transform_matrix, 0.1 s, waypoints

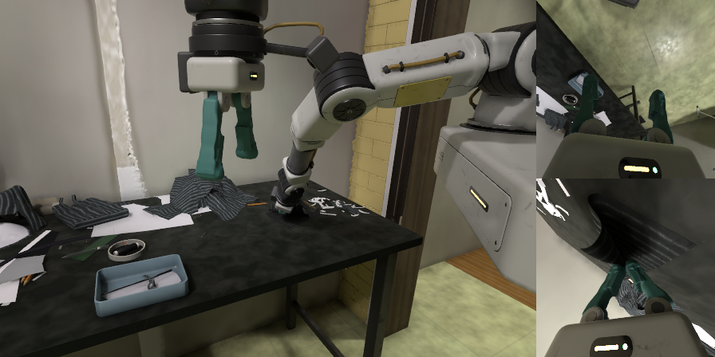R 493 -415 33, 28 -65 -71, 8 75 -66, 1. L 401 154 330, 0 0 -100, 0 100 0, 72. Camera 270 434 405, 29 -91 -30, -95 -31 2
right matrix: -0.957 0.081 0.278 0.493 -0.125 0.750 -0.649 -0.415 -0.261 -0.656 -0.708 0.033; gripper: 0.001
left matrix: -1.000 -0.001 -0.002 0.401 -0.001 1.000 0.001 0.154 0.002 0.001 -1.000 0.330; gripper: 0.072

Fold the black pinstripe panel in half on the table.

right matrix: -0.957 0.081 0.280 0.492 -0.128 0.746 -0.653 -0.409 -0.261 -0.661 -0.703 0.025; gripper: 0.000
left matrix: -1.000 0.000 -0.001 0.401 0.000 1.000 0.001 0.153 0.001 0.001 -1.000 0.330
